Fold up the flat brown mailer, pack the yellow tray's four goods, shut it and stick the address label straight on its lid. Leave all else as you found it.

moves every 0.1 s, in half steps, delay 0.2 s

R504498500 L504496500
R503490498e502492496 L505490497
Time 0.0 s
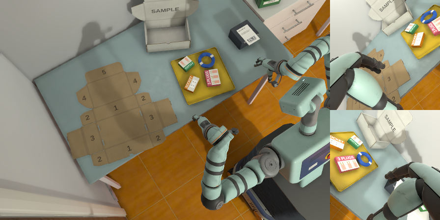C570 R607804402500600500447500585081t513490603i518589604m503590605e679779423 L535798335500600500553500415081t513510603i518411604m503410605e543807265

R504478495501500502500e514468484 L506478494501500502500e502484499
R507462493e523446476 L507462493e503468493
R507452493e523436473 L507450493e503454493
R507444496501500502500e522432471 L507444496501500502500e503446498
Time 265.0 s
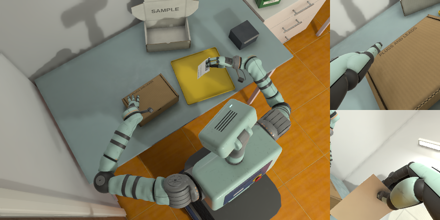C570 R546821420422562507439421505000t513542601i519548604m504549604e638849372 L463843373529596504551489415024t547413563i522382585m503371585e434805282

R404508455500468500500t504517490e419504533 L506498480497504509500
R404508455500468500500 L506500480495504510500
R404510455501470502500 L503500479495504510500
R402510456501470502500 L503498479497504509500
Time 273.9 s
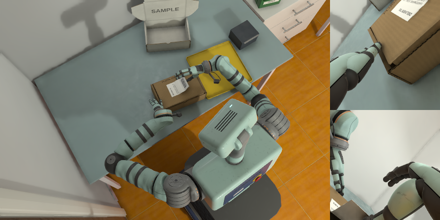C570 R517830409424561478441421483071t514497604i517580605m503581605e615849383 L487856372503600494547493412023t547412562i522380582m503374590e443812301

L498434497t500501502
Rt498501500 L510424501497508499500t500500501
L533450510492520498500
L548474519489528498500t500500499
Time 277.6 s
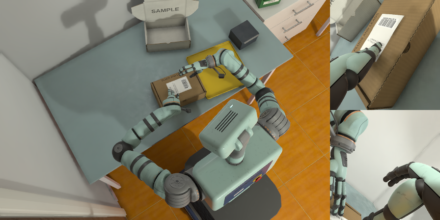C570 R523824412431570480433428480070t513498605i517580605m503581605e621842390 L503851379502599485511485402026t547413562i524381582m508368581e450812313

R546534534512496466500 L451510472i498501502m496517516
R545540540512496466500 L450510475i498500501m494516516
R546542542512496466500e512466518 L450512475i498500500m492516516
R548542541512496466500e506468517 L450512475i499497497m491517515
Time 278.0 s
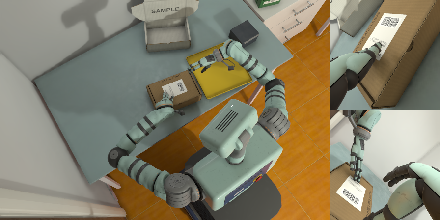C570 R535830419451586485419449472070t513498605i517580605m503581605e629831396 L495850375502599484510484402024t547413562i523382585m512370584e445811306

R545542540512496466500e504468517 L450512475i499499498m490516515
R543544537513496465500e500472514 L450512475m489516515
R538546533513496468500 L450512475i500499499m489516515
R524556523510496472500 L450512475m489516515
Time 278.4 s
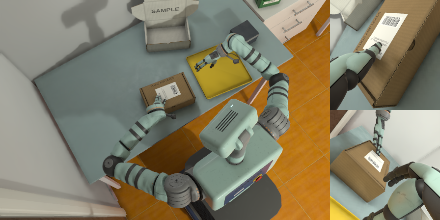C570 R547840429475596492410473466070t513498605i517580605m503581605e632824400 L486850371502599484510484402025t547413562i522380583m511371585e440810297

R507566510508496478500 L450512475i501499499m489516514
R496572500507498481500 L450512475i501500499m489516514
R490570495506500484500 L452512474i501500500m489516514
R490542495 L466512481m489517514
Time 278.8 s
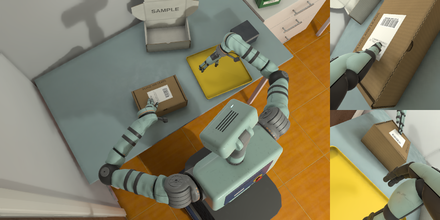C570 R553853435495600498408495461070t513498605i517580605m503581605e630822401 L477850367502599484510484402026t547413562i522379582m507370585e437809289

R495512496 Lm490518514
hold
Lm494517514
Lm495518514
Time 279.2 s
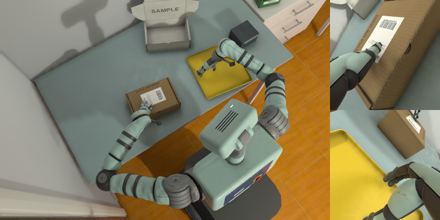C570 R552863434502600501408502461070t513498605i517580605m503581605e628826400 L471850365501599484510484402026t547413562i523379581m501371585e436808284

hold
R496496498 Lm496518515
R495496496 Lm496517514
hold
Lm496517515
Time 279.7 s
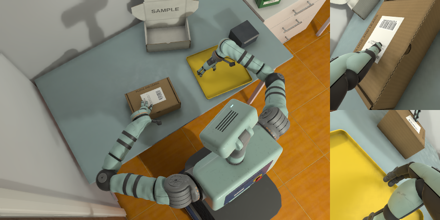C570 R552863434502600501408502461070t513498605i517580605m503581605e628826400 L471850365501599484510484402025t547413562i523379582m501372585e436808284

Lm497517515
hold
R494500499 L497496492
R487508494 L501464494m497518515
R486514493 L517458504494494499500m499515512
R491514494502498499500 L543480515506486501500m502503502
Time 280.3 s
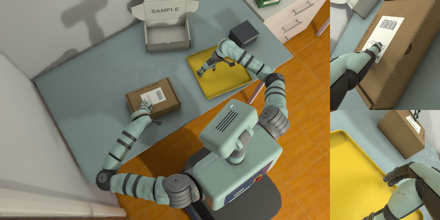C570 R552863434502600501408502461070t513498605i517580605m503581605e627826400 L470849365501599484510483402024t547413562i523379582m501374588e435807284

R489510490500500500500 L560502523513482501500m504490493e517526544
R476502489500502500500 L564510525516482502500m504488490e523536547
R465500487 L548520519514486503500m502490492
R462500486500502500500 L522532508m501492492
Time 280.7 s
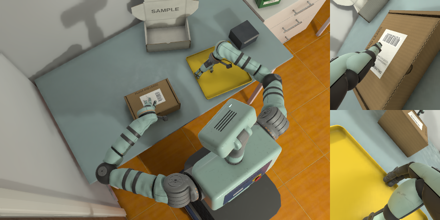C570 R549867433502600501408502461070t513498605i517580605m503581605e625828400 L478845368502599487519487403019t547413562i523379582m501384597e437806291

R462500486500504500500 L506540494502498499500t499499500
R461500484m501501500 L502540482t500499500
R461500484502502499500 L503530479
R462500486501504497500 L501520487i499502502m500503504
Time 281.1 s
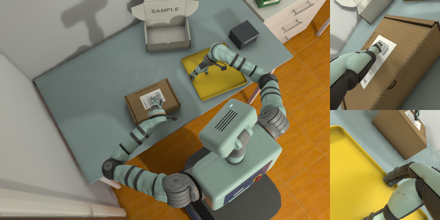C570 R541867430502600501407502463070t513498605i517580605m503580605e620829400 L485852371502600493525493404025t547413562i523379582m504371585e440813295

R462500489m500501501 L499492498t498500500i499503504m500506508
R462500489500502500500 L496454512i499504505m500507510
R462500486500502500500 L512444523t501500500i499503504m500508510
R464500485500504500500 L550466530t501500500i500501500m500503504
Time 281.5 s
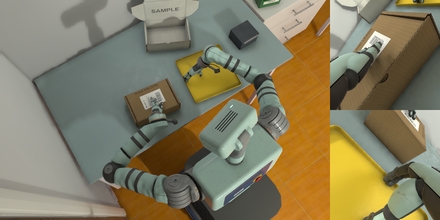C570 R533867428503600501406503465070t513498605i517580605m504580605e614830401 L485854369501600496525495403028t546412562i523377579m504366578e440814293

R474500489m499503500 L556498524m500501500
R490500495 L530524509m500499499
R499488498 L508538495i500501500
R506468498 L504540481i500501500m500499499
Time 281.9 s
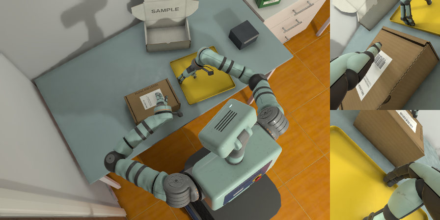C570 R525867425502600501406502467070t513498605i517580605m504580605e609830401 L492848375502600493525493404023t547413562i522381583m504372587e443811304

R507464500m500499500 L505530478i500497496
hold
R502494499 L499494498i501501501m499507508
L496456512i501503503m500508511
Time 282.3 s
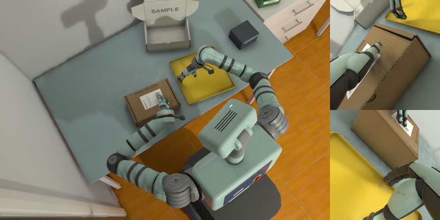C570 R526862425502600501406502467071t513498605i517580605m503582605e610828403 L494854373501600496525496403028t546412562i522378580m504366578e444816301

L495446515i501503503m500508510
L499466506i500499498m500502503
R501496497 Li500500499m500499499
Li500497496
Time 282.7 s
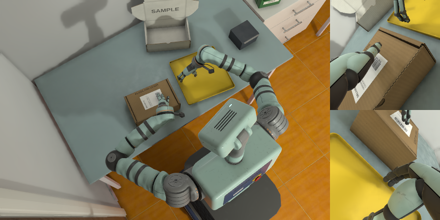C570 R526862426502600501406502467070t513498605i517580605m503581605e610828403 L493848375502600494525494403023t546412562i523382584m504372587e444811304

hold
Li500497496
R502498499 Lm500500499
R503498498
R503498498
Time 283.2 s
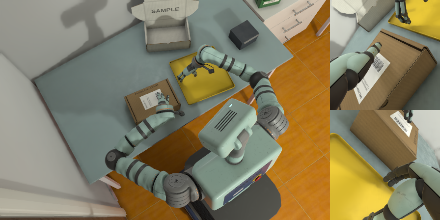C570 R526862426502600501406502467070t513498605i517580605m503581605e610828403 L493847375502600493525493404023t546412562i522382584m504371586e443810305

hold
hold
R519462492t500494499i500506500m500506500e513490506 L498480482503502501500
R535426484t500492499m500509500e532472513 L497462466506502501500
